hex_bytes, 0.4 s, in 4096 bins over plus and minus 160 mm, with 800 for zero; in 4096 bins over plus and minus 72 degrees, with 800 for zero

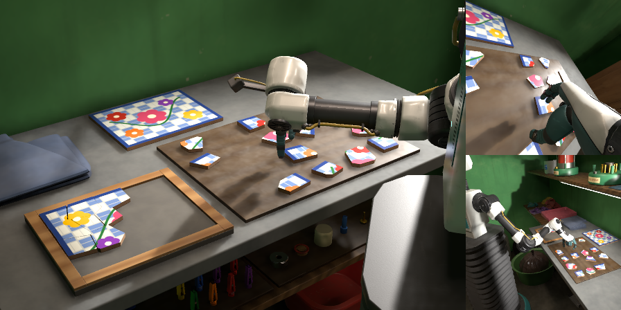R 105 678 1244, 0 100 2, 23 -2 97, 66, tips 15 6 124, 24 87 125, 6 87 125, -10 40 66, -21 39 60. Base. Camera 1599, 0 49 87, 100 1 0

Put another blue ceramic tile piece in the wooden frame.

4ABC7184380D7FA9934ED800800800800800800800800800800800800800800800800800800
